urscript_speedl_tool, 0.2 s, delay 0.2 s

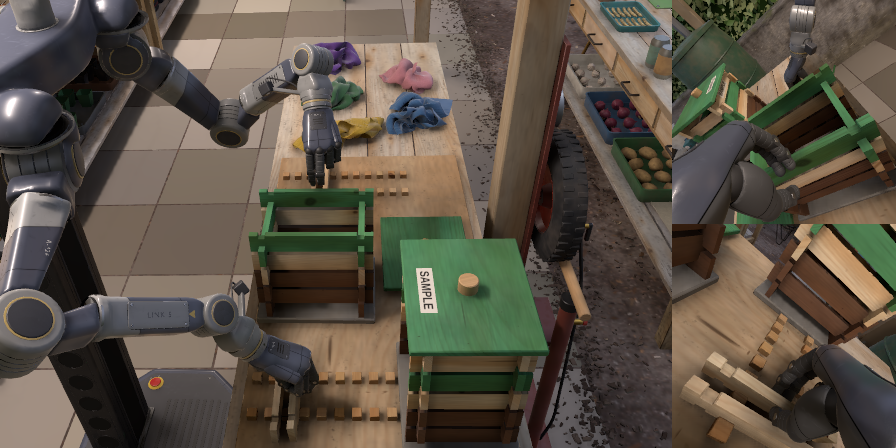R -109 971 725, 3 100 -1, 100 -3 -2, 9, tips 15 35 124, 24 59 125, 6 58 126, -10 40 65, -22 39 59. L -67 773 1112, 2 100 -6, -10 7 99, 16, tips 15 -31 124, 23 -62 126, 7 -63 125, -10 -40 58, -22 -41 53. Base. Camera 1025, -2 63 78, 100 3 0

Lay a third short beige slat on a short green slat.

speedl(in_tool([0.022, 0.020, -0.223, 0.00, 0.00, 0.00]), a=5) # right
rq_move(255) # right
set_thumb([0.000, 0.000, 0.000]) # right
set_index([-0.002, -0.005, -0.001]) # right
set_middle([0.000, 0.000, 0.000]) # right
set_ring([0.000, 0.000, -0.014]) # right
set_little([0.000, 0.005, -0.006]) # right
speedl(in_tool([-0.038, 0.136, 0.070, -0.02, -0.02, -0.70]), a=5) # left
rq_move(217) # left
set_thumb([0.000, 0.000, 0.000]) # left
set_index([0.000, 0.000, 0.000]) # left
set_middle([0.000, 0.000, 0.000]) # left
set_ring([0.000, 0.001, 0.008]) # left
set_little([0.000, -0.002, 0.006]) # left
set_base([0.000, 0.000, 0.00])
